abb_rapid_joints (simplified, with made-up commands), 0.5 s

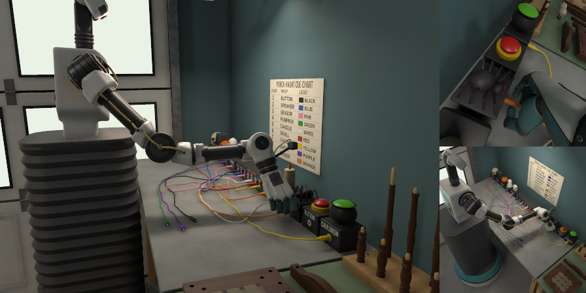R joints 38 18 56 -9 -77 89, 581 -467 22, 25 20 -95, -1 -98 -21, 10, tips 17 28 106, 18 65 108, 6 43 69, -10 41 61, -22 40 55. Torso joints 327. Base. Camera 107 -1334 419, 28 94 -19, 96 -29 -2
MoveAbsJ [38.2,18.0,55.9,-9.2,-76.7,89.0], v10, fine, tool0;
g_MoveTo 10.4;
Set_thumb [16.7,28.3,106.4];
Set_index [17.5,65.0,107.7];
Set_middle [6.4,42.5,69.4];
Set_ring [-9.8,41.4,60.6];
Set_little [-21.9,40.1,54.7];
Set_torso [327.0];
Set_base [0.0,0.0,0.0];

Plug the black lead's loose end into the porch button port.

MoveAbsJ [28.2,21.8,75.3,-4.3,-86.9,89.2], v200, fine, tool0;
g_MoveTo 9.1;
Set_thumb [17.1,29.1,106.7];
Set_index [17.1,64.4,108.2];
Set_middle [6.4,43.5,74.1];
Set_ring [-9.8,41.0,64.4];
Set_little [-21.6,39.4,58.3];
Set_base [-0.1,0.0,0.0];
